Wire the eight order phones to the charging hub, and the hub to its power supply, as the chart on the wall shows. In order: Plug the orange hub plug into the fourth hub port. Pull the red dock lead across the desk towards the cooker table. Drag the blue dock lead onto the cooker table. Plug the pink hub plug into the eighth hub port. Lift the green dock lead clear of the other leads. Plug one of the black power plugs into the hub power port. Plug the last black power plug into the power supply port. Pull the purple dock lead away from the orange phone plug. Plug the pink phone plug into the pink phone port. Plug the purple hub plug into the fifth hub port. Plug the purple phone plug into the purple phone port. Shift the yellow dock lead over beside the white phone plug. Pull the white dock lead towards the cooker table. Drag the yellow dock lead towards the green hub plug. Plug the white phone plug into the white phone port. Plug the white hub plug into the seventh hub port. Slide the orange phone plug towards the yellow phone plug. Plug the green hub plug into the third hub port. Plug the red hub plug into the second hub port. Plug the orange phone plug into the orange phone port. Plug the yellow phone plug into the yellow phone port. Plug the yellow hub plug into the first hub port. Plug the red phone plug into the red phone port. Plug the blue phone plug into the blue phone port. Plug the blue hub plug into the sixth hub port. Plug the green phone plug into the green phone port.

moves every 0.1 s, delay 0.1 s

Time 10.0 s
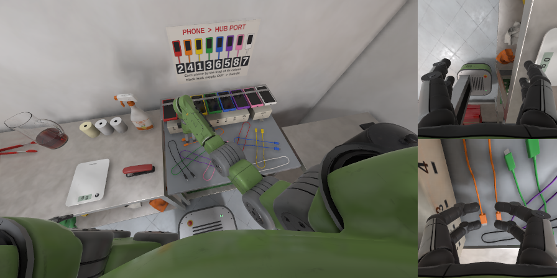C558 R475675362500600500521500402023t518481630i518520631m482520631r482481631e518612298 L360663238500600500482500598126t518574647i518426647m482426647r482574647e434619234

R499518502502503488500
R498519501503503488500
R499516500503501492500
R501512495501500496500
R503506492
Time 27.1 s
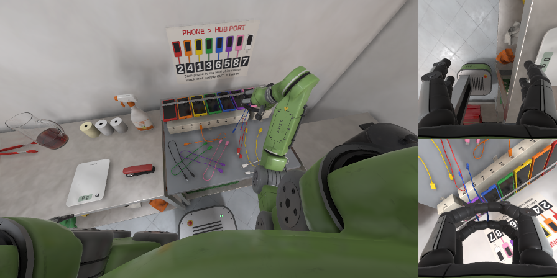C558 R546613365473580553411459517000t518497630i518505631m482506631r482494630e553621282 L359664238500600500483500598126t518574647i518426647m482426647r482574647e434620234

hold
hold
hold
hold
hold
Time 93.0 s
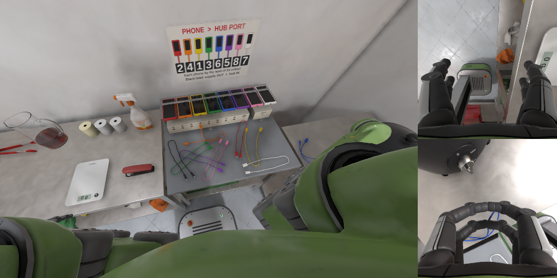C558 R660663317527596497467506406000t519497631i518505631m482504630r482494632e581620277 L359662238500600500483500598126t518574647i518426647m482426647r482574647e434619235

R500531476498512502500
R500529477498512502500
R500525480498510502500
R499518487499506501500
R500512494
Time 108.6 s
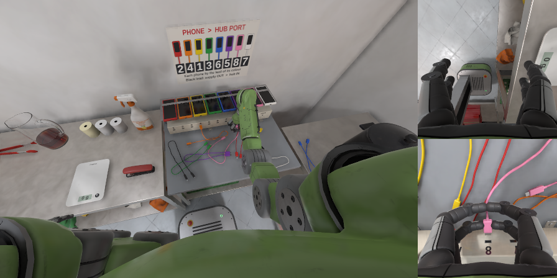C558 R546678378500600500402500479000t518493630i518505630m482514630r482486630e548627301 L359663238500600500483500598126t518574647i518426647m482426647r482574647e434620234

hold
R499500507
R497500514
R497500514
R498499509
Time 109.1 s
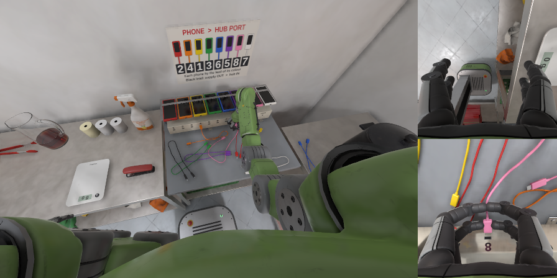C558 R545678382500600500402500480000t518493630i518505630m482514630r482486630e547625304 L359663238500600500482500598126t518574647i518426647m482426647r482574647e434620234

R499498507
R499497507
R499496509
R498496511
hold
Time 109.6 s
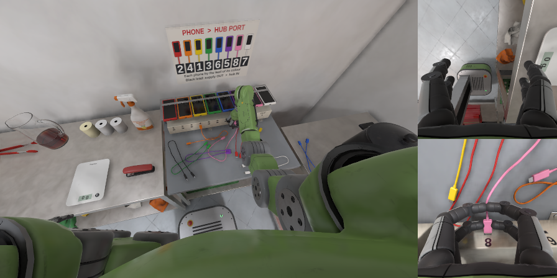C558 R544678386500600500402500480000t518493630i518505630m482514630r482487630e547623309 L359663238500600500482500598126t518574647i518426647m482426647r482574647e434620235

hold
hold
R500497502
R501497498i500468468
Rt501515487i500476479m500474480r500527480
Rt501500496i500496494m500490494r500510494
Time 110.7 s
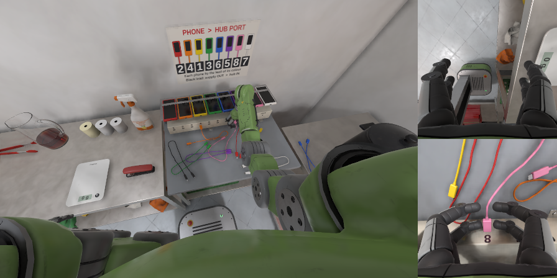C558 R545677385500600500402500480022t518481631i518519630m482519630r482481631e547622308 L359663238500600500482500598126t518574647i518426647m482426647r482574647e434620234

Ri500499500
Ri500499500
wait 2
R500499499
R501496498
R502492494
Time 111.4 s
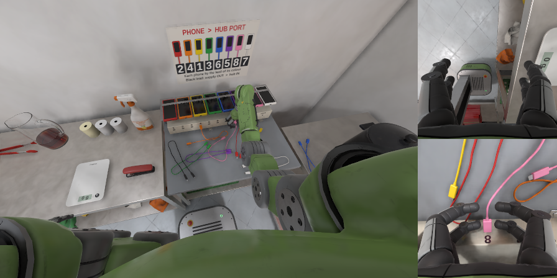C558 R545677385500600500402500479024t518480630i518520630m482520631r482480631e547622308 L359663237500600500482500598126t518574647i518426647m482426647r482574647e434620234

R503487485
R503485477500501500500
R497490471499509500500
R489498469499518500500t500502500i500498500m500498500r500502500
R478502474499529500500t500504498i500493497m500493497r500508497
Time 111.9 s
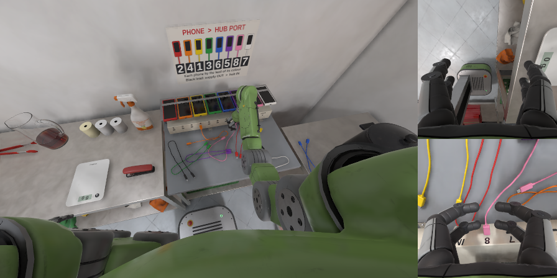C558 R544672375500600501401500488024t518480630i518520630m482520630r482480631e547626301 L359663238500600500482500598126t518574647i518426647m482426647r482574647e434620234

R471503480499538500500t500501500i500498500m500498500r500502500
R466503484499543500500t500505498i500492496m500492496r500508496
R465503485499543500500t500499501i500502501m500502501r500498501
R465502485500543500500i500502502
R467502486500541501500
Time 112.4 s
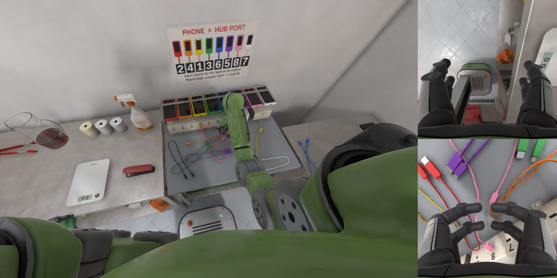C558 R528673365501600500418501557015t518484629i518515629m482515629r482486629e542631292 L359663238500600500483500598126t518574647i518426647m482426647r482574647e434620234

R472505488500534501500i500502501m500502501
R479507490500526501500
R488505494500515501500
hold
hold
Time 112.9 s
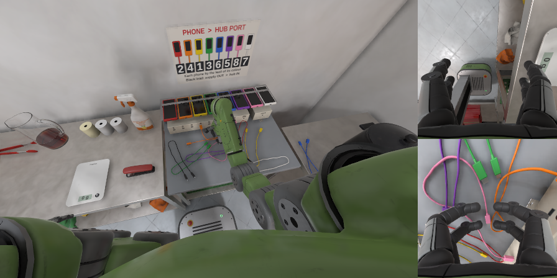C558 R516676360500600500454500589019t518482630i518517631m482517630r482483630e538635290 L360663238500600500482500598126t518574647i518426647m482426647r482574647e434620234

hold
hold
hold
R502499499
hold
R501499499
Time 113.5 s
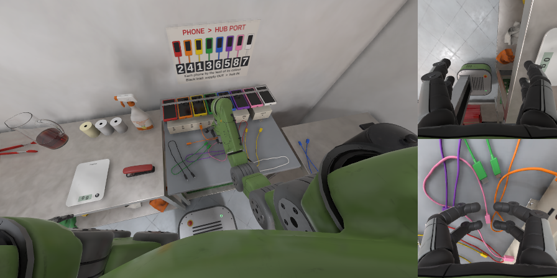C558 R516676360500600500453500588019t518482630i518517631m482517630r482483630e538635289 L360663238500600500482500598126t518574647i518426647m482426647r482574647e434620234

hold
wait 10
R499499491499502502500t500498500i500503500m500503500r500497500 L504497513t500497500i500503500m500503500r500497500
R497498482498503504500t500496500i500505500m500504500r500495500 L508495527500501500500t500492500i500509500m500509500r500491500
R497498478497503505500i500504500 L510493533500502500500t500488500i500512500m500512500r500488500
R497498478497504505500 L510493534500502500500t500490500i500511500m500511500r500489500
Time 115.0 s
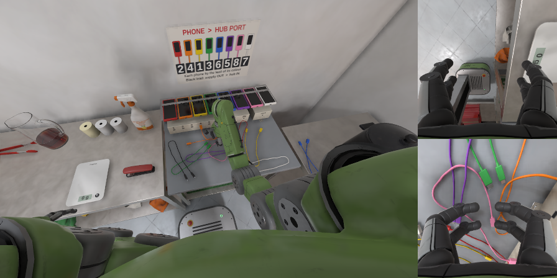C558 R515675355496600498456500590025t518480630i518521631m482520630r482480630e539636287 L361662245500600500484500599119t518568647i518433647m482433647r482567647e435619235

R497500478497506505500 L510493535501502500500t500492500i500511500m500511500r500489500
R497501479498507506500 L510494535501502500500t500494500i500511500m500511500r500489500
R497503480498509506500 L512494534501502499500t500495500i500511500m500511500r500489500
R498504481498510505500 L515494532t500494500i500511500m500511500r500489500
R498504480498511505500 L518495531501502500500t500493500i500511495m500511495r500489495
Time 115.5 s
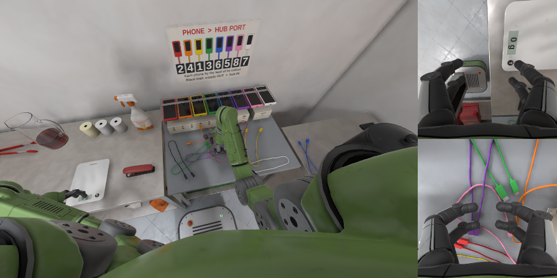C558 R513676344486599496468500595028t518478630i518522631m482521630r482478630e541639278 L367659264500600500487500599089t518555647i518450647m482450647r482550647e436618239

R498504482498510505500 L520495530501504500500t500492500i500511491m500511491r500489491
R500503489498506504500 L522495529501504500500t500491499i500512485m500512485r500488485
R501501496 L524497527500504500500t500491495i500511488m500511488r500489488
L525497526500504500500t500491492i500511493m500511493r500489493
L527498525501504499500t500491489i500510498m500510498r500490498
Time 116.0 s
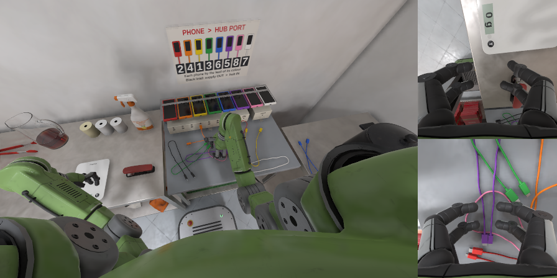C558 R512677339480598495479500598028t518478630i518522631m482521630r482478630e544642272 L378657280499600499494501600056t518541644i518469632m482469632r482531632e440618241

L527498525501504499500t500489488i500511499m500511499r500489499
L527497524501504499500t500490492i500511500m500511500r500489500
L527497524500504499500t500492496i500505500m500505500r500495500
L528498523500504500500t500493499i500504500m500504500r500496500
L530500521501504500500t500491500
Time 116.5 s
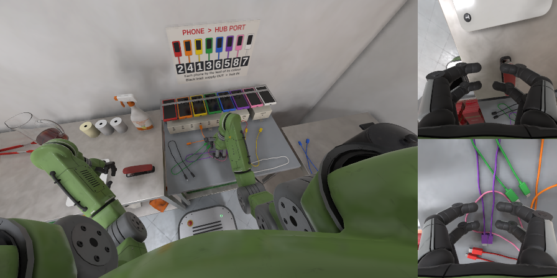C558 R512677339480598495479501598028t518478630i518522631m482521630r482478630e544642272 L392656294500600499501501600028t518526631i518483631m482483631r482517631e443618242

L531501519501504500500t500498499i500504498m500504498r500496498
L532501516501504500500t500491495i500516491m500516491r500484491
L532503513501503501500t500496500i500500501m500500501r500500501
L533504510501503502500t500493498i500506498m500506498r500494498
L533504508501504502500t500499502i500492504m500492504r500508504
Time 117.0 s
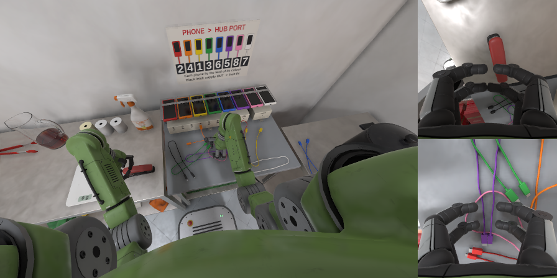C558 R512677339480598495479501598028t518478630i518522631m482521630r482478630e543642272 L409657304498600500508500600009t518516629i518491628m482491628r482509628e447620241

L533505507500504502500e506511495
L534506506500503502500t500501502e505510495
L534506507501503502500t500501501e505505494
L534506506501503501500e504499494
L533507506500503501500e503498495
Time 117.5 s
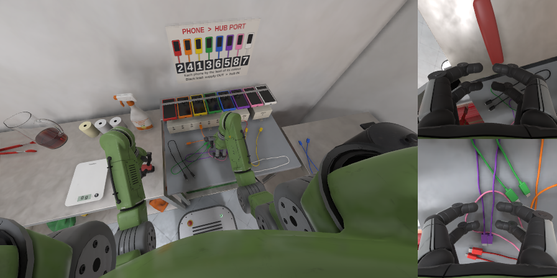C558 R512676339480598495479501598028t518478630i518522631m482521630r482478630e543642272 L427659308493600501514500599014t518515630i518485630m482485630r482515630e450623237

R500499499 L532508505500503502500e502498496
L528510504501503502500e502502496
L522512502501503502500
L516513501501502501500
L512512500501501501500
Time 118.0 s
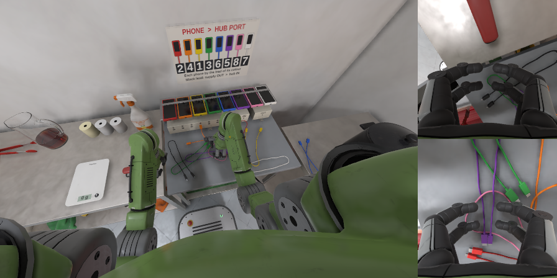C558 R512677339480598495479500598028t518478630i518522631m482521630r482478630e543642272 L442665310489599502520501598015t518516631i518485630m482485630r482515630e451624235

L510512499501501502500
L509514498501501502500
L508514498501501502500
L508514498
L508515498500501501500
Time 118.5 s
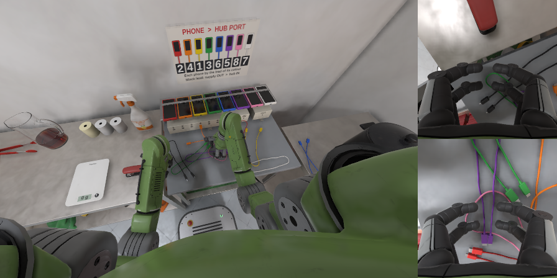C558 R512677339480598495479501598028t518478630i518522631m482521630r482478630e543642272 L446673310485599503521500598015t518516631i518485630m482485630r482515630e451628234

L507514498501502502500
L505508498
hold
L500500499
hold
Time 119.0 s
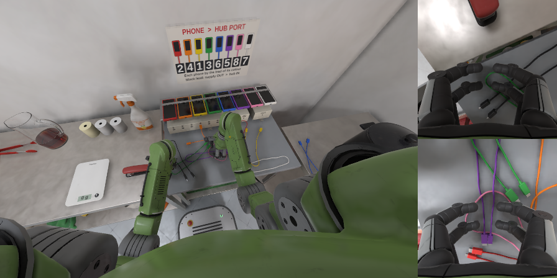C558 R512677339480598495479501598028t518478630i518522631m482521630r482478630e543642272 L449678310483598504523500597015t518516631i518485630m482485630r482515630e451631232

hold
hold
R500500499
R499500499
hold
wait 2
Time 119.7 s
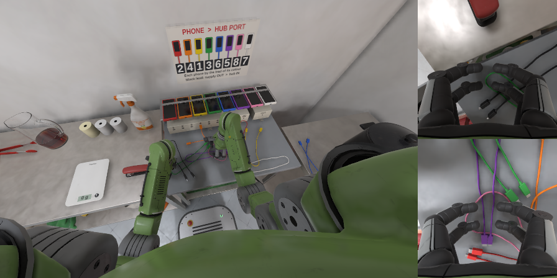C558 R511677339480598495479501598028t518478630i518522631m482521630r482478630e543642272 L449678310483598504523500597015t518516631i518485630m482485630r482515630e451631232

R504509500500502501500e502498496 L503509497500500502500
R506518501500504502500e504500492 L505518495501500503500
R505519501 L504518496501500503500
R502514500t500504500i500497500m500498500r500502500 L501513498t500496500i500502500m500502500r500498500
R501508499t500506500i500495500m500496500r500504500 L500507500t500494500i500504500m500505500r500495500
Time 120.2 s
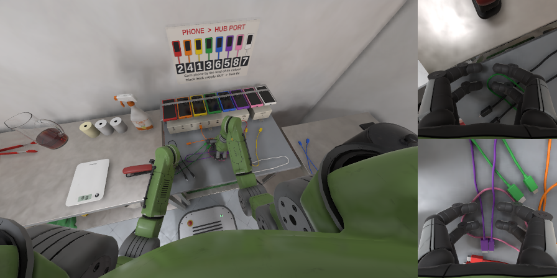C558 R513684339478597495483501598028t518478630i518522631m482521630r482478630e544642270 L450684309480598505523500597015t518515631i518485630m482485630r482515630e451633230

Ri500495500m500496500r500504500 Li500504500
Ri500495500m500496501r500504501 Lt500496500i500505500m500504501r500496501
R500501499t500502501i500495500m500496501r500504501 Lt500497500i500505500m500504501r500496501
Ri500495500m500496501r500504501 Lt500497500i500505500m500504501r500496501
Rt500503500i500495500m500496501r500504501 Lt500496500i500505500m500504501r500496501
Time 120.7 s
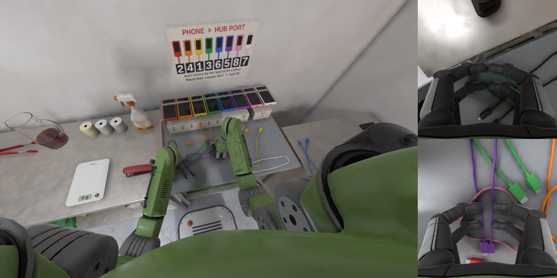C558 R513685339478597496483500598014t518485631i518515631m482515630r482484630e544643270 L450685309480598505523500597001t518508631i518491630m482491630r482509630e451634231

R500501499500500500500t500504500i500495500m500496501r500504501 Lt500496500i500505500m500504501r500496501
Rt500504500i500495500m500496501r500504501 Lt500496500i500505500m500505500r500495500
Rt500504500i500495500m500496501r500504501 L499503498t500495499i500506499m500505500r500495500
Rt500504500i500495500m500496501r500504501 Lt500494499i500507499m500501500r500499500
Rt500504500i500495500m500495501r500504501 Lt500493494i500512492m500511493r500489493
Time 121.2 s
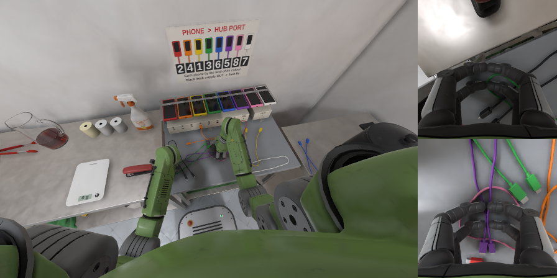C558 R513685340478597496483500599001t518490631i518507631m482509630r482490630e544643270 L450685310480598505523499597000t518505632i518493633m482493631r482507631e451634231

Rt500504500i500495500m500495501r500505501 Lt500484486i500524480m500523483r500477483
Rt500505499i500494499m500495500r500505500 Lt500477478i500533466m500532471r500468471
Rt500505499i500495499m500494500r500503500 Lt500475476i500535463m500534467r500466467
Rt500506498m500499499r500501499 Lt500476477i500534464
Rt500506498 Lt500477478i500535465
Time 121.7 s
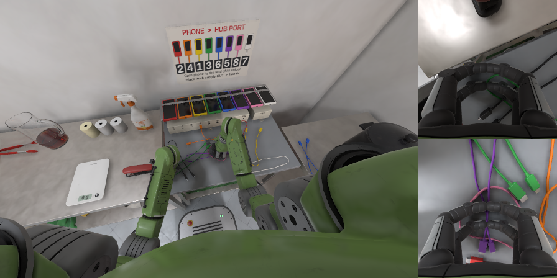C558 R513685340478598496483500599000t518493632i518505633m482506632r482492632e544643270 L450685309480598505523500597000t518503630i518494631m482494630r482506630e451634231

Rt500504496i500493495m500494497r500506497
Rt500511490i500481485m500483489r500517489
Rt500519483i500470473m500472478r500528478
Rt500524477i500465463m500467467r500534467
Ri500466464m500467467
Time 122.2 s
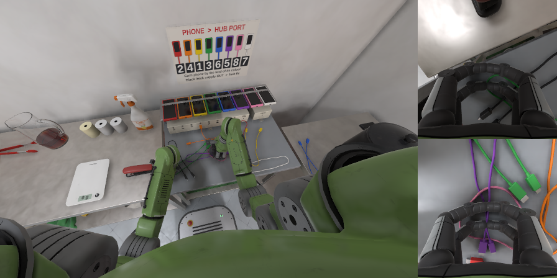C558 R513685339478598496483500599000t518495631i518504631m482505630r482492630e544643270 L450685309480598505523500597000t518503630i518494631m482494630r482506630e451634231

Rr500534468
Rt500523479i500466465m500467468
hold
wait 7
L497497498
L494491497500501500500
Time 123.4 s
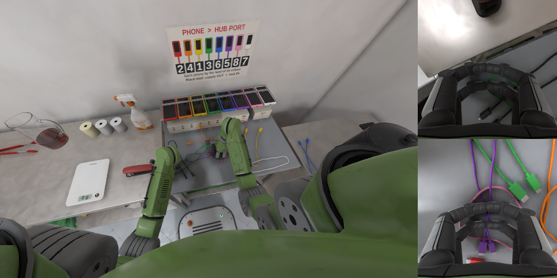C558 R513685339478597496483500599000t518495630i518504631m482505630r482492630e544643270 L450685309480598505523500597000t518503630i518494631m482494630r482506630e451634231

L489485495500503499500
L485483491500503499500
L482483489499503499500r500466466
L481484489499503499500
L481484489499503499500
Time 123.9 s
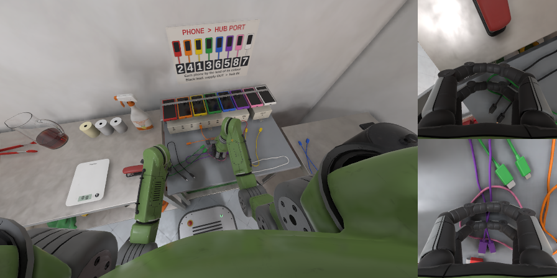C558 R513685339478597496483500599000t518495630i518504631m482505630r482492630e544643269 L443677305482598505528500596000t518503630i518494631m482494631r482506631e451631227

L482486490499503499500
L489491494
hold
L500500499
L500500499
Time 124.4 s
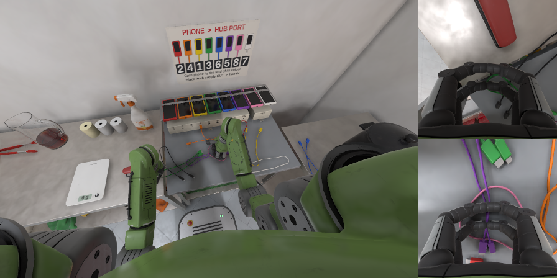C558 R513685339478597496483500599000t518495630i518504631m482505630r482492630e544643269 L437673302484599505531500595000t518503630i518494631m482494631r482506631e452628224

hold
hold
hold
hold
hold
hold
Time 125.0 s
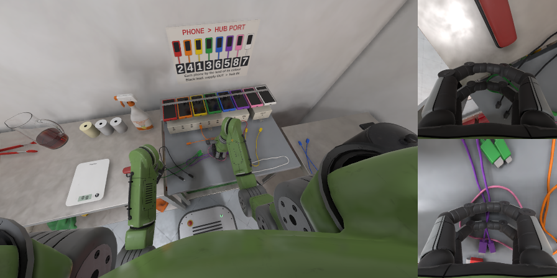C558 R513685339478597496483500599000t518495630i518504631m482505630r482492630e544643269 L437673302484599505531500595000t518503630i518494631m482494631r482506631e452628224

hold
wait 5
L504488504501502499500
L508475508502503498500
L510469509503503498500
L511469509503504498500
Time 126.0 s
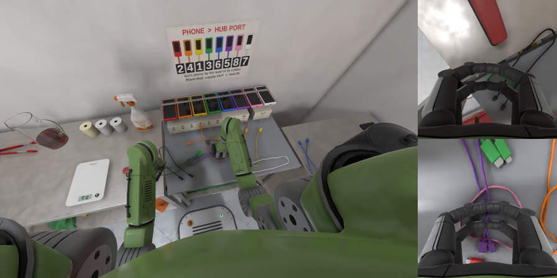C558 R513685339478597496483500599000t518495630i518504631m482505630r482492630e544643269 L439666304486599508533498594000t518503630i518494631m482494631r482506631e452627226

L511469510503504497500
L511469511503504497500
L512470511504503498500
L513471511506503498500
L514472512508504498500
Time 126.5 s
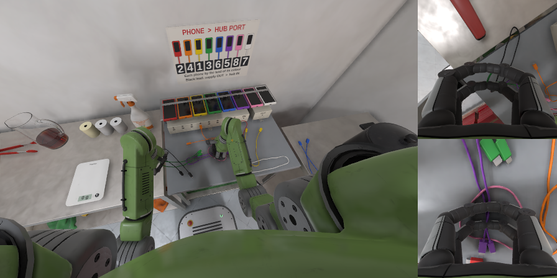C558 R513685339478597496483500599000t518495630i518504631m482505630r482492630e544643269 L445649310490598515539490591000t518503630i518494631m482494631r482506631e451620231

L515472513509504498500
L515472514509504497500
L515474513509504497500
L514474513509503498500
L513477511508503498500
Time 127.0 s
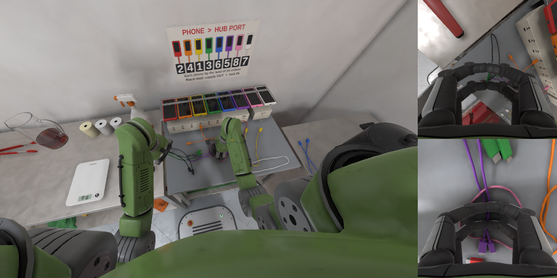C558 R513685339478597496483500599000t518495630i518504631m482505630r482492630e544643269 L453635318496595532545474585000t518503630i518494631m482494631r482506631e451619235

L508486507
L503495502
hold
hold
hold
